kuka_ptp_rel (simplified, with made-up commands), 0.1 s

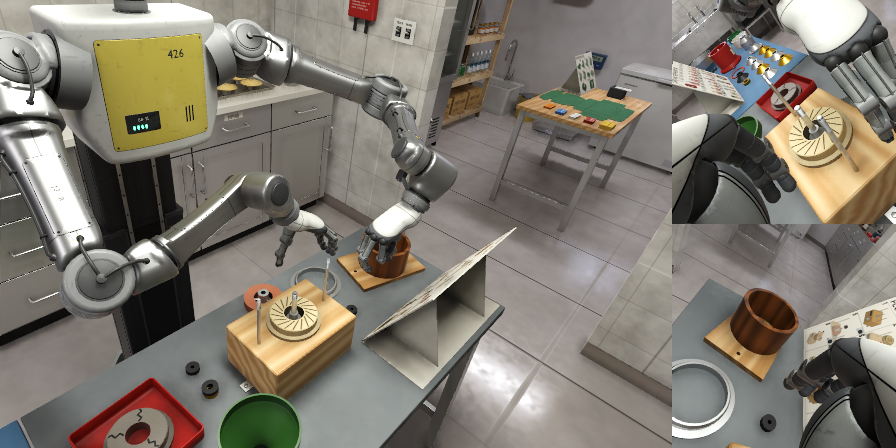R joints 46 14 -76 116 32 -70 28, 398 180 222, -1 -1 -100, 25 97 -2, 104, tips 8 -16 130, 25 115 134, 6 118 133, -11 119 128. L joints 45 63 -50 105 105 -68 -60, 560 258 264, 0 0 -100, 17 99 0, 46, tips 13 -20 134, 25 -81 136, 7 -82 135, -11 -43 71. Torso joints 889. Base. Camera 973 -403 865, -53 64 -56, 72 68 10

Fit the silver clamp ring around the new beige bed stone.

R: PTP_REL {A1 -0.29, A2 -0.31, A3 -0.85, A4 -1.74, A5 0.25, A6 2.02, A7 -1.88}
L: GRIP(45.9)
